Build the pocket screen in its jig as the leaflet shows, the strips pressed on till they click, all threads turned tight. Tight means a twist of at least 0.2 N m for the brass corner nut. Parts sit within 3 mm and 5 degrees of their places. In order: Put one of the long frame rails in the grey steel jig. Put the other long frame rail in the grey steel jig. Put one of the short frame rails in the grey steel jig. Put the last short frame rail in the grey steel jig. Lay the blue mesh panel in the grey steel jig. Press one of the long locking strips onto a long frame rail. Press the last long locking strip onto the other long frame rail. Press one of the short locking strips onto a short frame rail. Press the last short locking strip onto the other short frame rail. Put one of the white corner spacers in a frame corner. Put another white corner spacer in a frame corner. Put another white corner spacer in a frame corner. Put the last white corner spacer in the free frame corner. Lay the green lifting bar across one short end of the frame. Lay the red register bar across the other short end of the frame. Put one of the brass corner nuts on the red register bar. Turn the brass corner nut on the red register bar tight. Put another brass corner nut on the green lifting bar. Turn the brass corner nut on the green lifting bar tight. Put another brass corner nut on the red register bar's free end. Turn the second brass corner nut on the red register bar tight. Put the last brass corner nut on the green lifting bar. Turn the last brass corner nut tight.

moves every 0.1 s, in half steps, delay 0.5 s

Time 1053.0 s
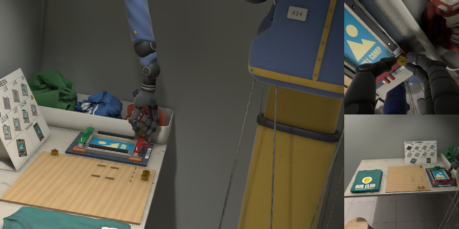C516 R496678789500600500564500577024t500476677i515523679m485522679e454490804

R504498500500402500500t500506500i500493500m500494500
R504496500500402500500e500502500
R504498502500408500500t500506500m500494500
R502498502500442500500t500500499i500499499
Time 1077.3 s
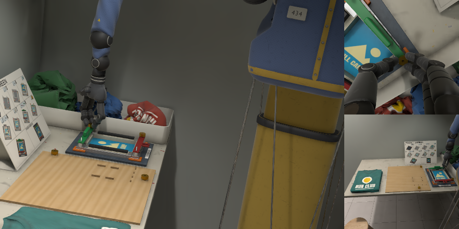C516 R443677794498600503431497572013t500482676i515518678m485517678e457483809

R498496500500602500500
R498496500500602500500e505516514
R498496500500602500500
R500496502500602500500
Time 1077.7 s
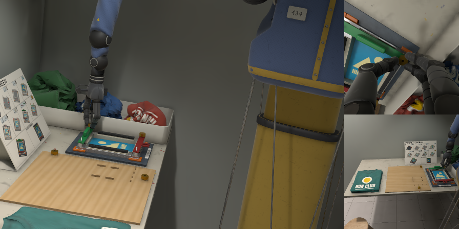C516 R442677793500600500479500598013t500482676i515518678m485517678e458483811

R500496504500600500500
R500496504500600502500e505512512
R500496502502600502500
R500496504500602500500
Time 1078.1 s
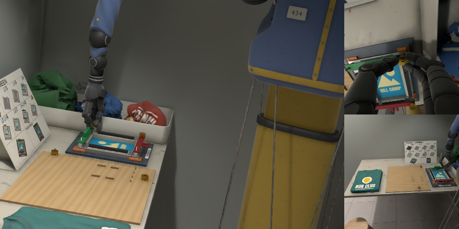C516 R442677793500600500550500587013t500482677i515518678m485517678e460484815

R502496504500602500500e507514516
R502496504500600500500
R502496504500600500500
R504496504500602500500e507514516
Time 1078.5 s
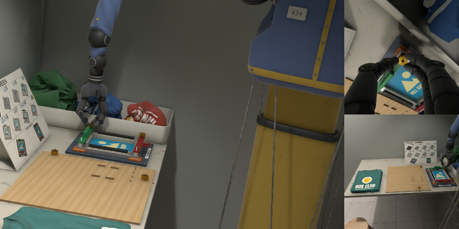C516 R441678794500600500595500532013t500482677i515518678m485517678e462485817

R504496504502602500500
R504496504502602500500
R506496502500602500500e509516517
R506496502500604500500
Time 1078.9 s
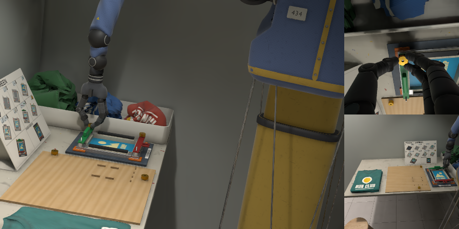C516 R441678794500600500592500461013t500482677i515518678m485517678e464486821

R506496502500604500500
R506496500500606500500e511520519
R506496500500606500500
R506494498500606500500
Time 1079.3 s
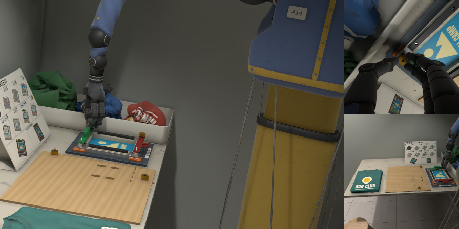C516 R442678795500600500542500409013t500482677i515518678m485517678e467488825

R506494498500604500500e511522517
R506496496500606500500
R504496496500606500500m500491497e518526525
R504494496500606500500t500505498i500496499m500496499
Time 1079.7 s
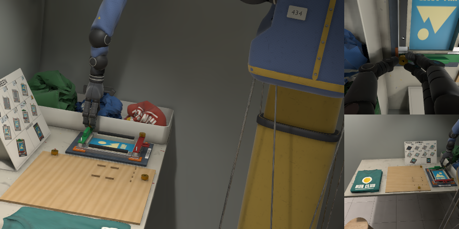C516 R442678795500600500468500405013t500482677i515518678m485517678e470490831

R502494496500606500500t500499500i500501500m500501500e520530527
R502496496500590500500t500498500i500502500m500502500
R502496498500550500500t500497500i500503500m500503500
R502496498500516500500t500497500i500504500m500503500
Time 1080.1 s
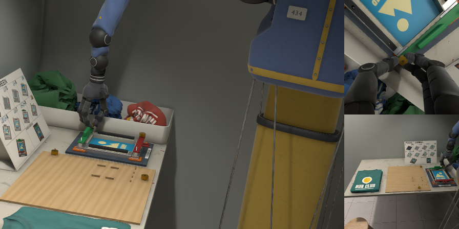C516 R443678795500600500412500453013t500482677i515518678m485517678e474494836

hold
R502498498
Rt500499500i500500499m500502500
R502498500500496500500t500499500i500499500
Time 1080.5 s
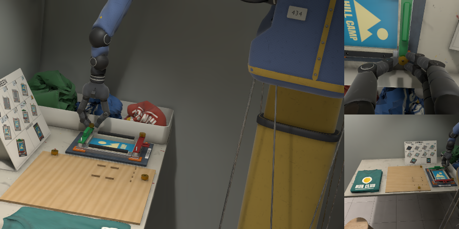C516 R443677794500600500402500519018t500479677i515520678m485519679e478498841

R502498500500466500500
R502496500500428500500
R500496502500404500500e476486472
R500498502500398500500
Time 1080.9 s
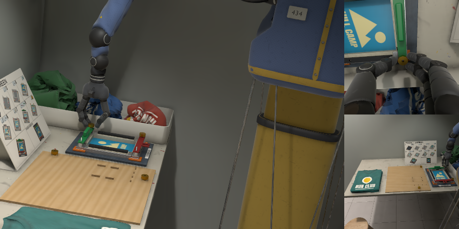C516 R443677794500600500402500521023t500477677i515523678m485522678e478498841

R500498502500398500500
R500498500500398500500
R500498502500398500500e476492470
R500498500500398500500
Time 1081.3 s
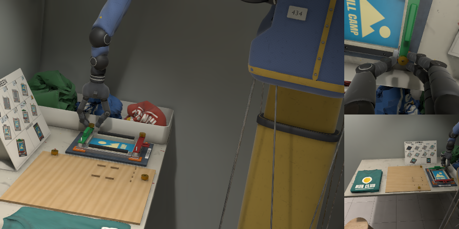C516 R443677795500600500402500478024t500476677i515522678m485523679e475495837

R500498500500398500500
R500498500500396500500e480498473
R500496500500396500500
R498496498500398500500
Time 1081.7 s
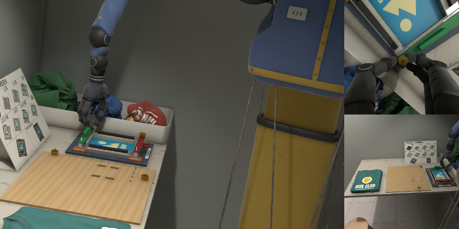C516 R443678795500600500442500418024t500476677i515522678m485523679e471491831

R500498498500398500500
R500498498498398502500e484500477
R500498498500398502500
R500496498500398500500
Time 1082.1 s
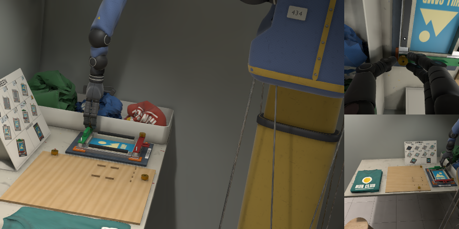C516 R442678795501600500513500401024t500476677i515522678m485523679e468489827

R502498496500398500500e485504479
R502498496500398500500
R502498496500398500500
R504498498500398500500
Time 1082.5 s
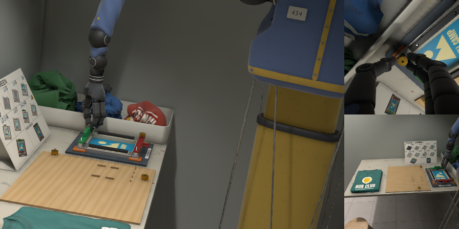C516 R441678795500600500576500435024t500476677i515522678m485523679e465487822

R504496498500396500500e489504483
R504496498498396500500
R504498498498398500500
R504498500500398500500
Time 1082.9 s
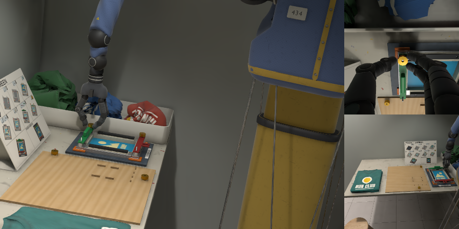C516 R441678794500600500600500503024t500476677i515522678m485523679e462485818

R504498498500398500500e489506483
R504498498500398500500
R506498500498398500500
R506496502500398500500
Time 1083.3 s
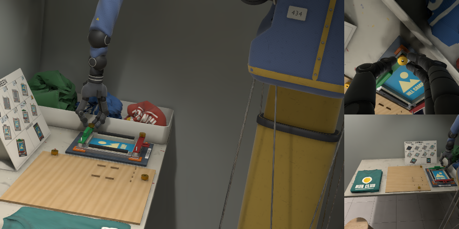C516 R442678794500600500571500570024t500476677i515522678m485523679e460484815

R504496500500396500500t500505499i500496500m500495499e491506487
R504498500500396500500t500506499m500494499
R504498502498398500500t500506500i500495500m500494500
R504498502500424500500t500499500i500501500m500499500
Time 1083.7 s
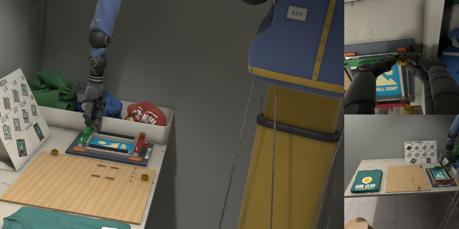C516 R442678793500600500505500600024t500476677i515522678m485523679e459483812

R502498500500464500500t500503498i500497498m500499499
Rt500508497i500494498m500496498
Rt500508497m500495498
hold
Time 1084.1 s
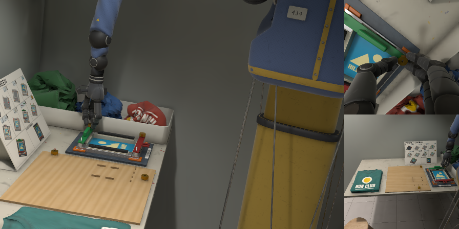C516 R443678794500600500436500577017t500480677i515520678m485518678e457483809

R500496500500526502500t500507497i500494498m500495498
R500496500500564502500e505512514
R500496500500592500500t500508497m500494498
R500496500500602500500t500510497i500493498m500494498
R500496500500604500500t500511496m500493498
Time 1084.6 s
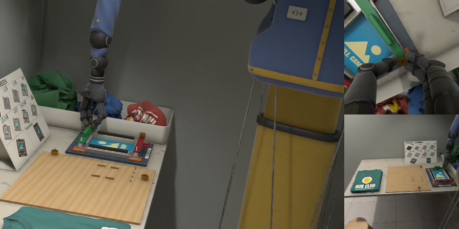C516 R443678794501600500425500566015t500481676i515519678m485518677e457483808

R500496500500604500500
R500496500500604500500e505512514
R500496502500602500500i500492497
R500496502500602500500
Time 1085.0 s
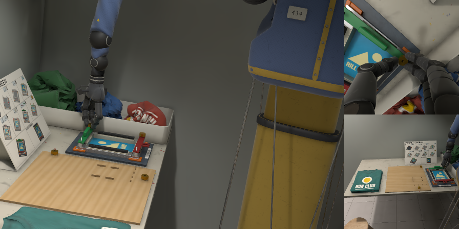C516 R442678793500600500464500593014t500481676i515518677m485517677e458483811

R500496502502602500500e505512512
R500496502502602500500
R502496504500604502500
R502496504500604502500e505510512
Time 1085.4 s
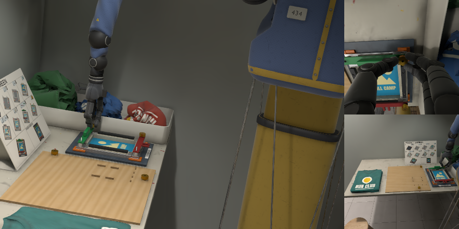C516 R442678793500600500537500593014t500481676i515518678m485517677e460484813

R502496504500602500500
R502496504500602500500e507514516
R504496502500602500500
R504496502500604500500
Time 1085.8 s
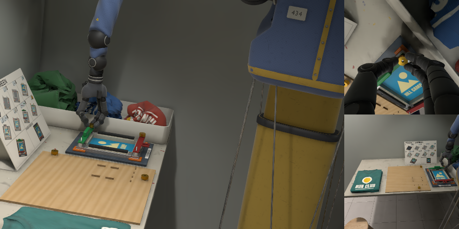C516 R441678794500600500590500544013t500481676i515518678m485517677e461485816

R504496502500602500500e507516516
R504494502500602500500
R504494502500602500500
R504496500500602500500e507516514
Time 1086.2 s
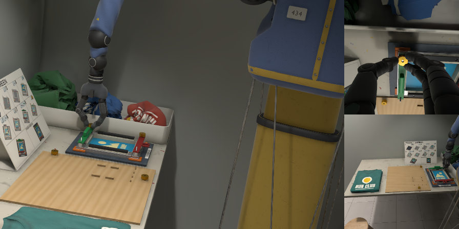C516 R441678794500600500596500472013t500481676i515518677m485517677e463486820

R504496500500602500500
R504494500500604500500e511518519
R504494500500604500500
R504496498500602500500e511520519
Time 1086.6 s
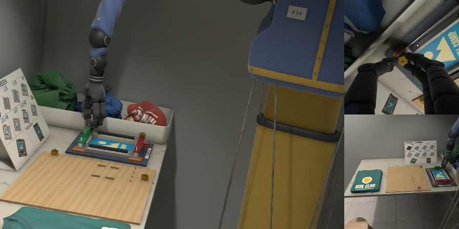C516 R442678795500600500552500415013t500481676i515518677m485517677e466488824

R504496498500602500500
R504494498500602500500e513522521
R504494498500602500500
R504494496500604500500t500509497i500494498m500494498
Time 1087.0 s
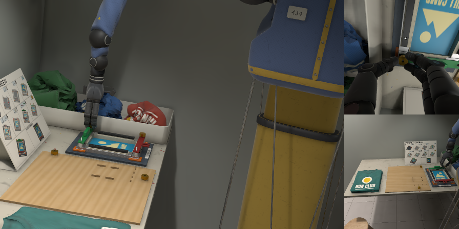C516 R442678795500600500481500402013t500481676i515518677m485517677e469490829

R502496496500604500500t500504499i500497499m500498499e515526521
R502496496500606500500t500499500i500501500m500501500
R502494498500584500500t500498500i500502500m500502500
R502494498500544500500t500497500i500503500m500503500
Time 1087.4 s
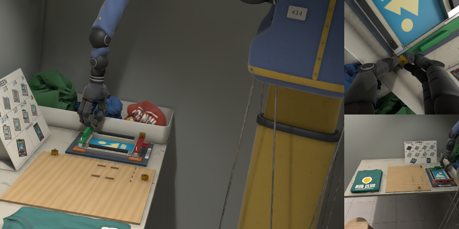C516 R443678795500600500420500440013t500481676i515518677m485517677e473493834

hold
Ri500502500
Rm500501500
R502498500500476500500e494504494
